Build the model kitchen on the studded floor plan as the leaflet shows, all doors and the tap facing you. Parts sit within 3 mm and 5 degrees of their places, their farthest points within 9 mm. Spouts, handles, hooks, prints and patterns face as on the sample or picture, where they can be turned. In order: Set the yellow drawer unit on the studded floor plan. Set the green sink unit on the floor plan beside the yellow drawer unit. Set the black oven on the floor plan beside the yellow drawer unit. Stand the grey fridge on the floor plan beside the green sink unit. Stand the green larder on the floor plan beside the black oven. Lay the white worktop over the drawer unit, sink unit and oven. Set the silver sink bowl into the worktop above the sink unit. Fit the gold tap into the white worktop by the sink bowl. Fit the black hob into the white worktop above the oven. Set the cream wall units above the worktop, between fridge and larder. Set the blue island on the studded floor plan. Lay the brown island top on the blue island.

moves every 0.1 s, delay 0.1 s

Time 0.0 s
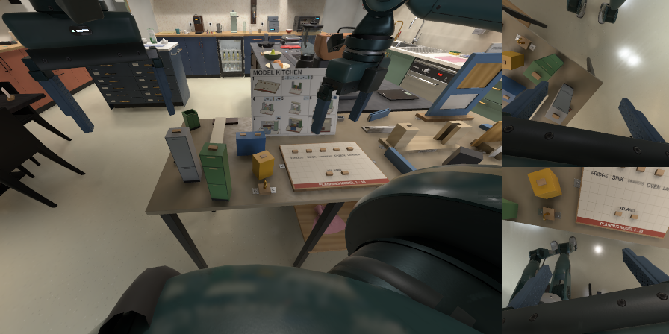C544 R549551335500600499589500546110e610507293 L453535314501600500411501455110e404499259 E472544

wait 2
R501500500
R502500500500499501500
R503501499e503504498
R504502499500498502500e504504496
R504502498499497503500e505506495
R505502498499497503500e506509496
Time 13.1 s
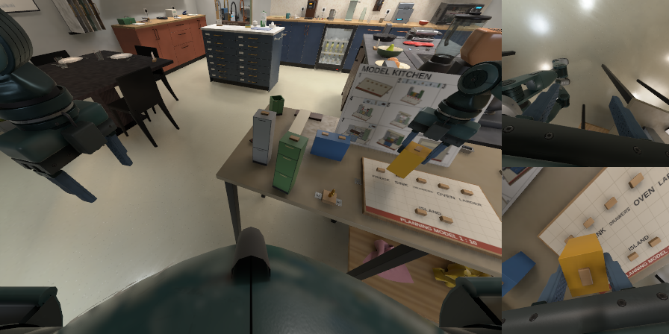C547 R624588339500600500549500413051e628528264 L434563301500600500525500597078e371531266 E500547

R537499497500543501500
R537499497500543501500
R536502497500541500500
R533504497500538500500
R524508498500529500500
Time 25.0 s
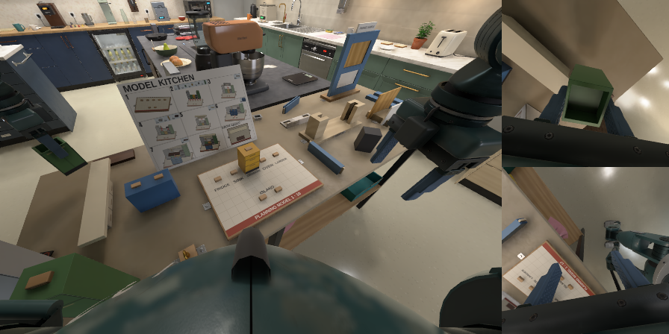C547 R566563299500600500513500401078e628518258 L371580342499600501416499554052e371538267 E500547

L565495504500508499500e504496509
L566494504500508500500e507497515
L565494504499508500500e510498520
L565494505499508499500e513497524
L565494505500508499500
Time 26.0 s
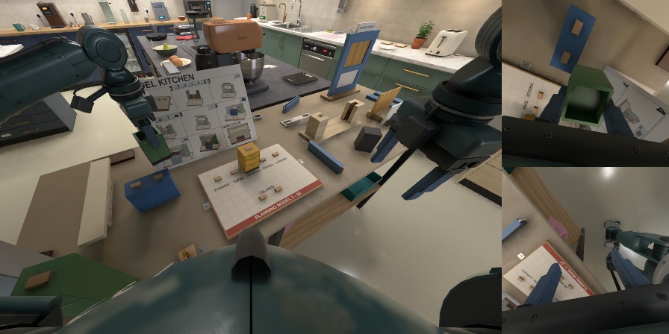C547 R566563299500600500513500401078e628518258 L440574345500600500435500576052e388535292 E500547

L563494504500508500500e536492530
L563494504500508500500
L563494504500508499500
L560500504501507499500
L551515503501506500500
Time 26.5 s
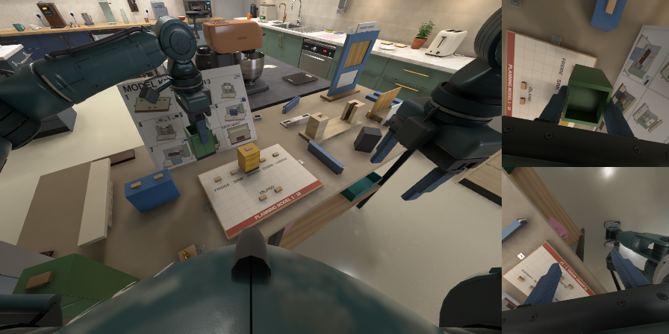C547 R566563299500600500513500401078e628518258 L473572346500600500447500585052e410532306 E500547

L536530502500504500500
L517543501e510519505
L503544500e499517501
L498533500
L499519500
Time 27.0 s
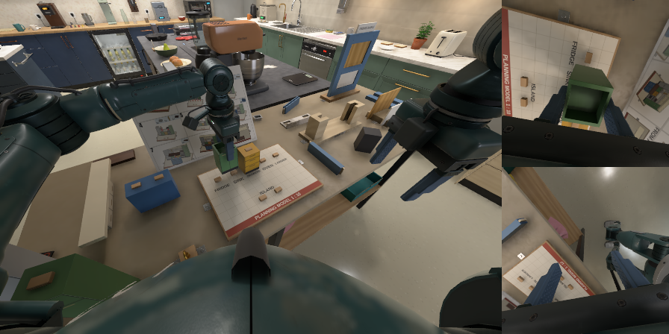C547 R566563299500600500513500401078e628518257 L483591347500600500450500586052e417540309 E500547

L500506500500501500500
hold
hold
hold
hold
L506503502
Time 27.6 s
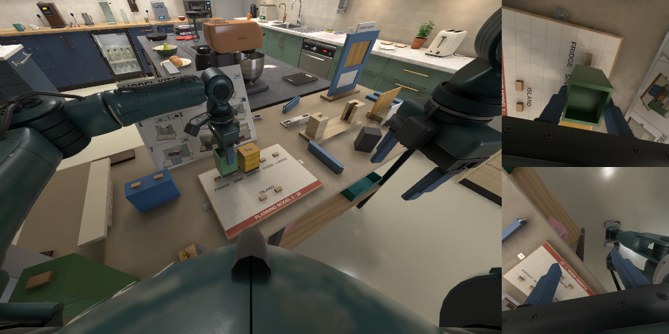C547 R566563299500600500513500401078e628518258 L483592347500600500450500587052e417540309 E500547

L511507505
L512511505
L510512505501499499500
L506513502
L502512500500500500500
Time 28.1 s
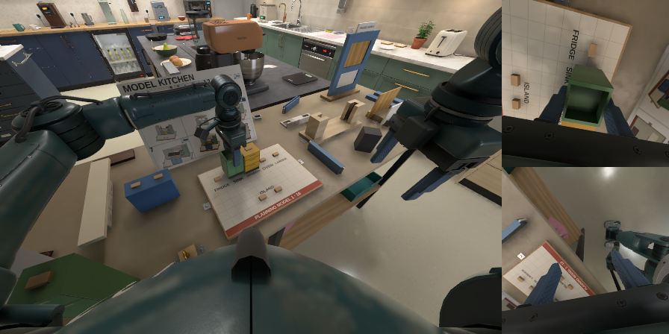C547 R566563299500600500513500401078e628518258 L488598349501600501450500586052e421543311 E500547

L500512500
L500512500
L500510500
hold
hold
R507502503500502500500 L500506500
